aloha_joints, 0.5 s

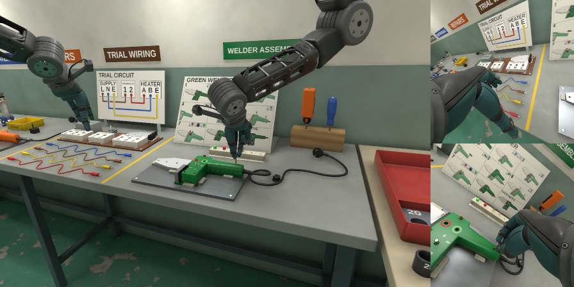R joints 12 33 -107 105 -26 -98 137, 128 -130 90, 5 -1 -100, 87 -49 5, 3, tips 15 39 123, 24 57 125, 6 55 125, -10 41 61. L joints -55 62 -15 130 -28 -44 100, 223 300 195, 5 -14 -99, -97 -25 -1, 96, tips 15 12 123, 21 -106 124, 4 -106 125, -13 -107 122. Torso joints 637. Base. Camera -571 6 399, 93 -10 -36, -13 -99 -4
[-0.966, 1.088, -0.263, 2.274, -0.497, -0.767, 1.749, 1.00, 0.015, 0.012, 0.123, 0.021, -0.106, 0.124, 0.004, -0.106, 0.125, -0.013, -0.107, 0.122, 0.214, 0.583, -1.872, 1.835, -0.461, -1.706, 2.383, 0.03, 0.015, 0.039, 0.123, 0.024, 0.057, 0.125, 0.006, 0.055, 0.125, -0.010, 0.041, 0.061, 0.637, 0.000, 0.000, 0.000]

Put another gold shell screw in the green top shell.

[-0.966, 1.088, -0.263, 2.274, -0.497, -0.767, 1.749, 1.00, 0.015, 0.012, 0.123, 0.021, -0.106, 0.124, 0.004, -0.106, 0.125, -0.013, -0.107, 0.122, 0.211, 0.579, -1.869, 1.824, -0.461, -1.698, 2.386, 0.00, 0.015, 0.041, 0.123, 0.024, 0.057, 0.125, 0.006, 0.055, 0.125, -0.010, 0.041, 0.061, 0.637, 0.000, 0.000, 0.000]
